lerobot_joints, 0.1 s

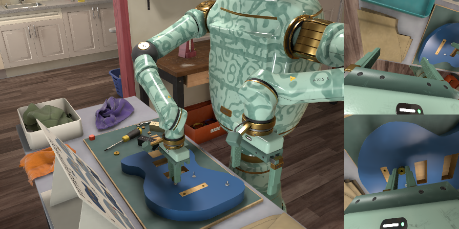R joints 79 -2 -113 79 -124 78 -115, 390 52 85, 0 0 -100, -1 -100 0, 20. L joints 114 77 -120 125 117 -95 75, 354 352 264, 0 -1 -100, -1 -100 1, 110. Torso joints 407. Base. Camera 818 800 733, -44 -78 -44, -86 51 -3
{"right_j1.pos": 79.3, "right_j2.pos": -1.5, "right_j3.pos": -112.8, "right_j4.pos": 79.2, "right_j5.pos": -123.6, "right_j6.pos": 77.6, "right_j7.pos": -115.1, "right_grip.pos": 18, "left_j1.pos": 114.4, "left_j2.pos": 77.2, "left_j3.pos": -119.5, "left_j4.pos": 125.2, "left_j5.pos": 116.8, "left_j6.pos": -94.9, "left_j7.pos": 75.1, "left_grip.pos": 100, "t1.pos": 406.6, "forward.pos": 0.0, "left.pos": 0.0, "turn_left.pos": 0.0}

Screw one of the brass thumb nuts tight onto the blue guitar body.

{"right_j1.pos": 78.7, "right_j2.pos": -1.7, "right_j3.pos": -113.1, "right_j4.pos": 78.5, "right_j5.pos": -123.8, "right_j6.pos": 77.1, "right_j7.pos": -115.2, "right_grip.pos": 0, "left_j1.pos": 114.4, "left_j2.pos": 77.2, "left_j3.pos": -119.5, "left_j4.pos": 125.2, "left_j5.pos": 116.8, "left_j6.pos": -94.9, "left_j7.pos": 75.0, "left_grip.pos": 100, "t1.pos": 406.6, "forward.pos": 0.2, "left.pos": 0.2, "turn_left.pos": 0.0}
